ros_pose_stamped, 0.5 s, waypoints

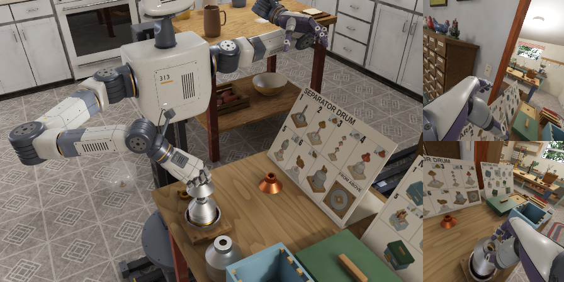R 500 -97 188, -20 34 -92, 84 54 2, 19, tips 15 23 125, 16 69 125, 7 45 64, -10 43 56, -22 41 52. L 390 330 463, 78 -35 -53, -53 -81 -24, 96, tips 15 12 123, 21 -106 124, 4 -106 125, -13 -107 122, -28 -104 102. Camera 1282 -403 913, -74 33 -58, 44 90 -5
right_pose: {position: {x: 0.5004, y: -0.0967, z: 0.1884}, orientation: {x: -0.469, y: -0.860, z: -0.104, w: 0.172}}
right_gripper: {position: 0.0191}
right_thumb: {thumb_x: 0.0152, thumb_y: 0.0228, thumb_z: 0.1245}
right_index: {index_x: 0.0157, index_y: 0.0687, index_z: 0.1253}
right_middle: {middle_x: 0.0067, middle_y: 0.0450, middle_z: 0.0635}
right_ring: {ring_x: -0.0097, ring_y: 0.0430, ring_z: 0.0562}
right_little: {little_x: -0.0216, little_y: 0.0412, little_z: 0.0516}
left_pose: {position: {x: 0.3898, y: 0.3299, z: 0.4634}, orientation: {x: 0.819, y: -0.303, z: 0.485, w: 0.033}}
left_gripper: {position: 0.0960}
left_thumb: {thumb_x: 0.0150, thumb_y: 0.0120, thumb_z: 0.1231}
left_index: {index_x: 0.0211, index_y: -0.1057, index_z: 0.1242}
left_middle: {middle_x: 0.0040, middle_y: -0.1062, middle_z: 0.1253}
left_ring: {ring_x: -0.0126, ring_y: -0.1069, ring_z: 0.1215}
left_little: {little_x: -0.0281, little_y: -0.1044, little_z: 0.1022}

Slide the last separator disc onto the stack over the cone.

right_pose: {position: {x: 0.5000, y: -0.0962, z: 0.1789}, orientation: {x: -0.469, y: -0.860, z: -0.101, w: 0.174}}
right_gripper: {position: 0.0040}
right_thumb: {thumb_x: 0.0160, thumb_y: 0.0314, thumb_z: 0.1231}
right_index: {index_x: 0.0165, index_y: 0.0610, index_z: 0.1238}
right_middle: {middle_x: 0.0067, middle_y: 0.0451, middle_z: 0.0639}
right_ring: {ring_x: -0.0098, ring_y: 0.0427, ring_z: 0.0564}
right_little: {little_x: -0.0210, little_y: 0.0412, little_z: 0.0522}
left_pose: {position: {x: 0.3898, y: 0.3301, z: 0.4633}, orientation: {x: 0.819, y: -0.303, z: 0.485, w: 0.033}}
